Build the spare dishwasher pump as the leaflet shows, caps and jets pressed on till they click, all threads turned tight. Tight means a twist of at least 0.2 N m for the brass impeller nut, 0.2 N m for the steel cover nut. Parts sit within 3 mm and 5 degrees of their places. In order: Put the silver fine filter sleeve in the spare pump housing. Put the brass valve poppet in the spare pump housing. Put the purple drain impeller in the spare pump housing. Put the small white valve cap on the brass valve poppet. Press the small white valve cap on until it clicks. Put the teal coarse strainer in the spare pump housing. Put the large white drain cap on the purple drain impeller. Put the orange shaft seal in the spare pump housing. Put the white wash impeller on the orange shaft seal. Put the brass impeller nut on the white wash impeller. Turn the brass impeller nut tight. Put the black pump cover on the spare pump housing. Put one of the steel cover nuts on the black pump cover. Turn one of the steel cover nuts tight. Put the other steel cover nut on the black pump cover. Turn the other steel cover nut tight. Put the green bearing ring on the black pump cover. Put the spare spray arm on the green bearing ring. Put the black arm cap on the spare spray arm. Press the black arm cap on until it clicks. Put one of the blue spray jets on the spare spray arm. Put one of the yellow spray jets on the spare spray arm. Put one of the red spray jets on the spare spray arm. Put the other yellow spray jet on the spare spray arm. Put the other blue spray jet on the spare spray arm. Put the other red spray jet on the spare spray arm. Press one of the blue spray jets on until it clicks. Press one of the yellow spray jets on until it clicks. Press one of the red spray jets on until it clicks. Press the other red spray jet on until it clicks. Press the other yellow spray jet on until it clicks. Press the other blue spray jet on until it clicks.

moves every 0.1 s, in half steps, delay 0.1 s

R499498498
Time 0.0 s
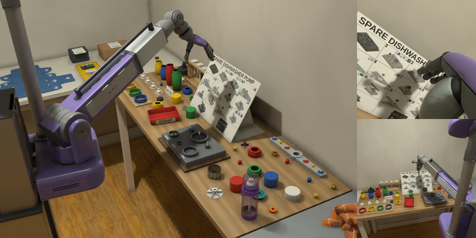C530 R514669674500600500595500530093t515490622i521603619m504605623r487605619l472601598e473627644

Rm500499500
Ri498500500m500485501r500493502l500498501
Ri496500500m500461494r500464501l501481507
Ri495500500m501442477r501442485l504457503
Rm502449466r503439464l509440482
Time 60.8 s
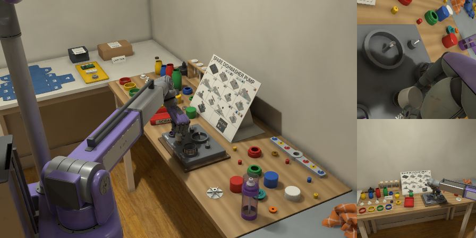C530 R489733615479598495579514440008t515528622i515569623m507532570r492528564l483531557e467678607

R498500500
R498504500
R500508498
R500510498502500498500
R500512498
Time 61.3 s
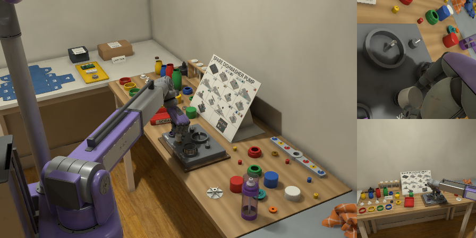C530 R489734615479598495579514440008t515528622i515569623m507532570r492528564l483531557e467680607

R498510498
R500510498
R500508498
R500506498
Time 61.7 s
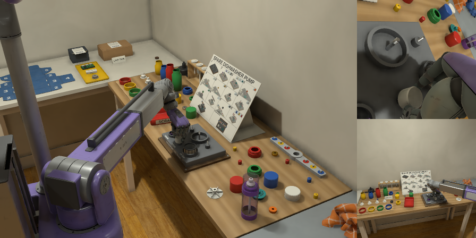C530 R489737615479598496579514440008t515528622i515569623m507532570r492528564l483531557e467682607

R500506498
R500506498
R500506498
hold
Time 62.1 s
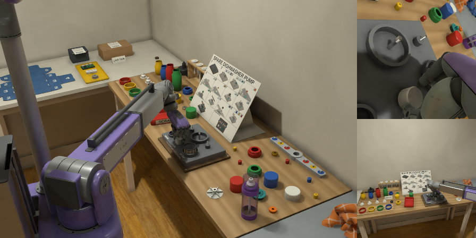C530 R489738615479598496579514440008t515527622i515569623m507532570r492528564l483531557e467683607

hold
hold
R500502498t504533485i506463486m500500501r500501499
R500504498t506541479i509455479
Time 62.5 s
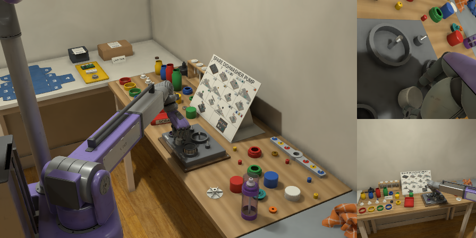C530 R489739615479598496579514440008t515528622i515569623m507532570r492528564l483531557e467683607

R498506498t506542478i508454478m500501500
R498510500t507542477m500500499
R500512500
R500514500
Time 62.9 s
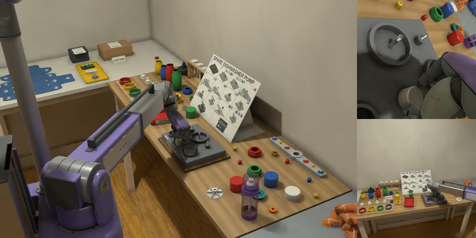C530 R489739615480598496579514440007t514528621i516568623m507533570r492529564l483531557e467684607

R500516498
R500520498t507542475r499500498
R500522498
R500520500
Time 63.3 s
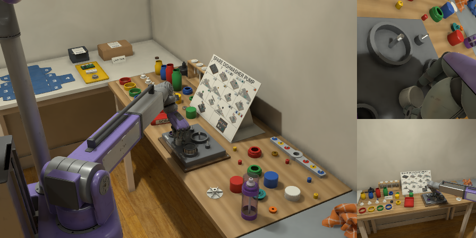C530 R489741615480598496579514440007t513528621i516568623m507532570r492529564l483531557e467685607

R500522500
R500524498
R500524498
hold
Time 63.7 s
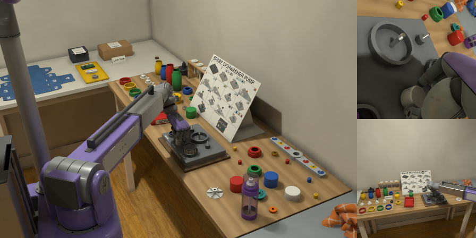C530 R489741615481598495579512440007t512528621i515567623m507532570r492529564l483531557e466686608

hold
R500528500t512551464i512447467
R500532500t512553462i512445464
Rt512553461i513445464
hold
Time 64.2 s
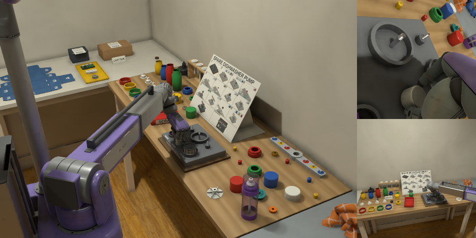C530 R489741615482598495579512440006t511529621i515568622m507532570r492529564l483531557e466686608

hold
hold
R501522496t513549465i512445467l501500500
R501514496t509538479i508458482r500500499
R501506496t503514496i502484497l501500500
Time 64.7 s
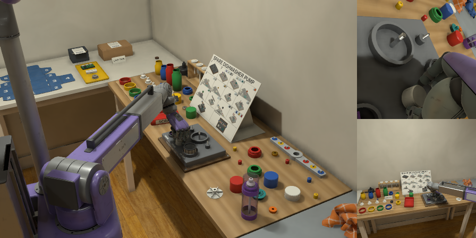C530 R489741616482598495579512440006t510530620i515569622m507532570r492529564l483531556e466686608

R501500496t500499500i500501500r500500501l500500501
R501498496r499500500
Rt500501499i500501500r499500500
Rt500501499i500501500r500500499
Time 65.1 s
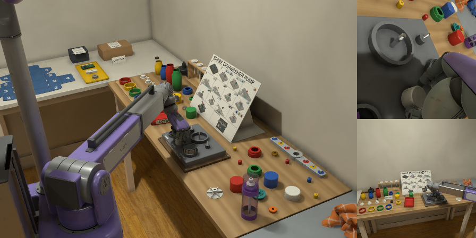C530 R489740616480598496579514440010t511526621i515571622m507532570r492529565l482530557e467685607

Rt500499499i500503500
R500496498t501495500i500509501m500500504r500500503l501500503
R500492498500500498500t503492501i500512501m500501506r500501507l500500505
R498480498502500490500t504493501i500511500m500502512r500501506l500501510
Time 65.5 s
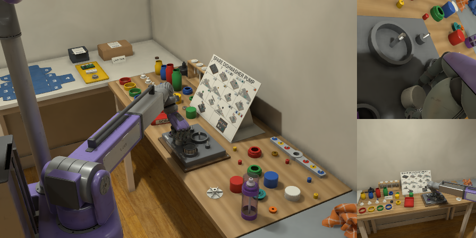C530 R489740615479598496579514440016t511524621i515577623m507532572r492529566l482530558e467684607

R497470497504500482500t503497501i500503500m500503508
R497466497506502475500i500498500m500501505r499501503l500501504
R497470497507502471500t501502501i500499500m499503507r499502506l500502506
R496480499505502479500t501505500i500497500m499502506
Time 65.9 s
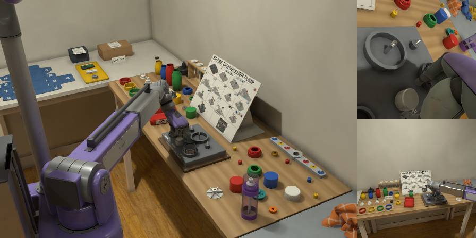C530 R489735615493600499579505440024t514519622i515582623m507534581r492530573l482531566e459681605

Rt500503500i500495500
R500498498500500498500t500502500i500491500
Rt500502500i500490500
Ri500494500
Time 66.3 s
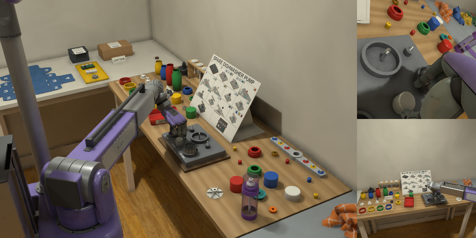C530 R489733615500600500579500439018t515522622i515575623m506536586r491532578l481532571e458681605

Rt500504500i500494500
Ri500493499
Rt500504500
Rt500504500i500496500
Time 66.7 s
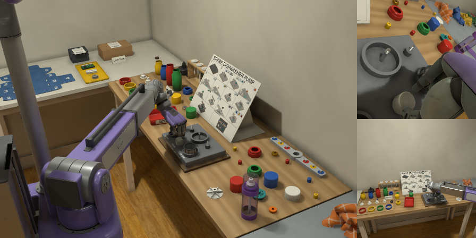C530 R489733615500600500580500439010t515526622i515566623m506536587r491532578l481532571e458681605

Rt500505500i500499500
Rt500505500
Rt500505500i500498500
Rt500505498i500495499l501500500
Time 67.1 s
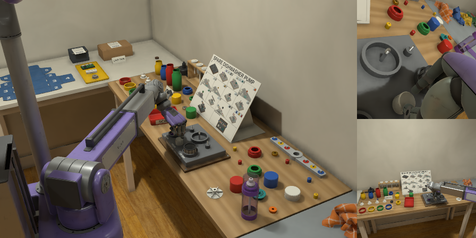C530 R489733615500600500580500439004t515531622i515564622m506536587r491532578l481532571e458681605

Rt502516494i503483496m500499497r500499497l501499497
Rt500501500i500498500m501500500r500499500l501500500
Rt501510497i502490497m500499498r500499498l501500499
Rt499493503i499508502m500500502r500500501l500501502
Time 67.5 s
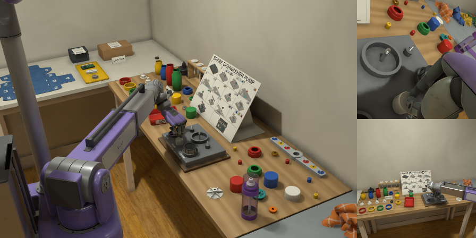C530 R489733615500600500580500439000t516539620i517555621m506536585r491531577l482532569e458681605

hold
hold
hold
hold
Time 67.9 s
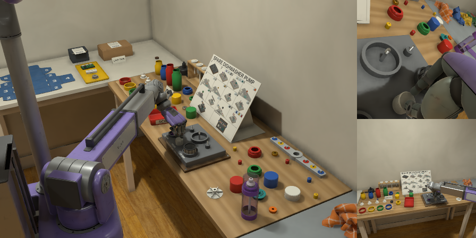C530 R489733615500600500580500439000t515534622i516562622m506536587r491531578l481532570e458681605

R500504498
R500508498
R498508498
R498508498
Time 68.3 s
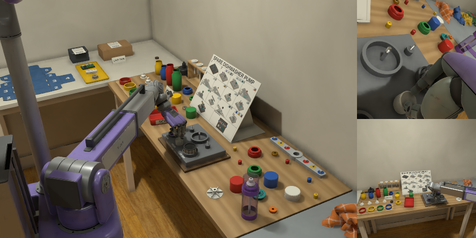C530 R489734615500600500580500439000t515534622i516562622m506536587r491531578l481532570e458682605

R500508498
R500508498
R500512498
R500514498
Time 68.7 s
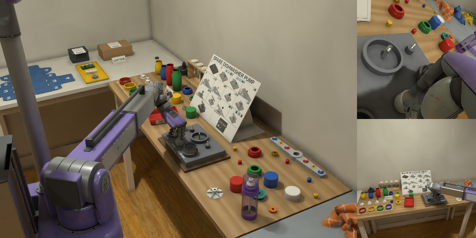C530 R488735615500600500580500439001t515533622i516562622m506536587r491531578l481532570e457683605

R502516498
R502520498i499500500
R502522498
R502526498
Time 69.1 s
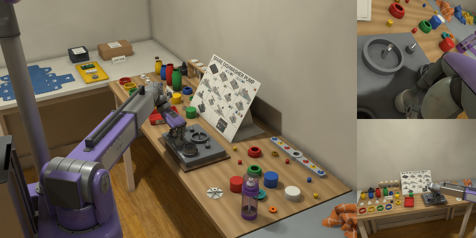C530 R488736616500600501580501439000t514534621i516562622m506536587r491531578l481532570e458684605

hold
Rt501501500i500497499m500500499r500500499l501500500
Rm500499497r500499497l501499498
Rr500499496l501499497
R503524497t501501501m500499496
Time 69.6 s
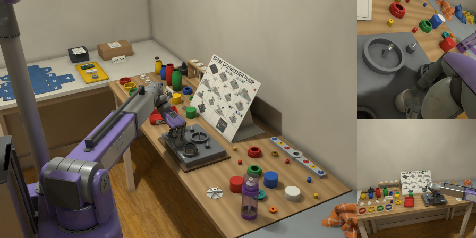C530 R488736616500600501579501439000t514534620i516562622m506535585r491531577l482532569e458684605

R503520497
R503514497
R503506497r500500498l501500499
R503496497
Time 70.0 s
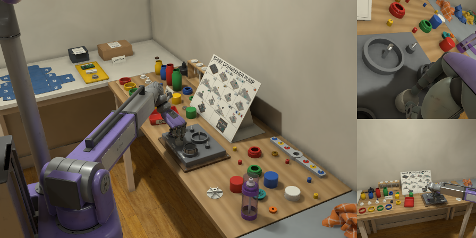C530 R488736616499600501579501439000t514533621i516562622m506535582r492530574l482531567e458683605

R503488497t501501501i500498500
R501484496t501497501i500503501m500500502r500500501l501501502
R500484498t500493500i499509501m500501504r500501503l500501502
Rt500492500i499509501m500502504l500501502
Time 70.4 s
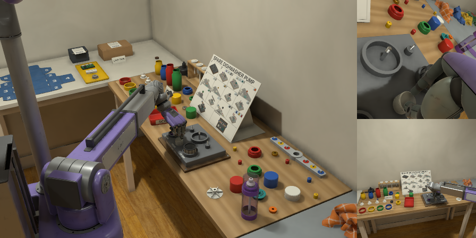C530 R489733615500600500580500439003t515531622i516564622m506535584r492531575l482532567e458681605

Rt500494500r499501503l500501502
hold
Rr500500501l500500502
R501496496t500501500i500499500
R509480488500498500500
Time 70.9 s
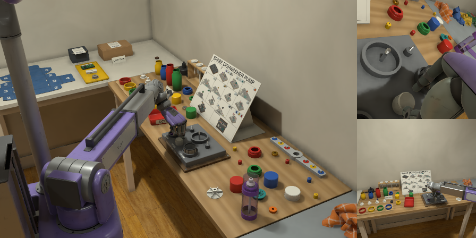C530 R489733615500600500580500439012t515525622i515569623m506537586r491531578l482532570e458681605

R523464472500496500500
R547466445500490500500
R569478421500484500500
R583488406500480500500
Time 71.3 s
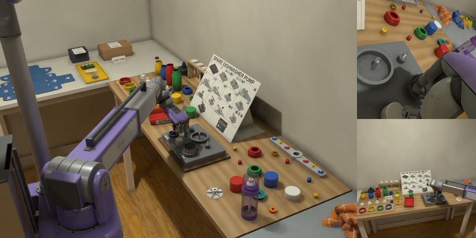C530 R495728608500600500582500443011t515527622i515568623m506537586r492531578l482532570e464676594

R588494401500480498500
R591498400500480498500
R591500400500480498500
R589500399500480500500
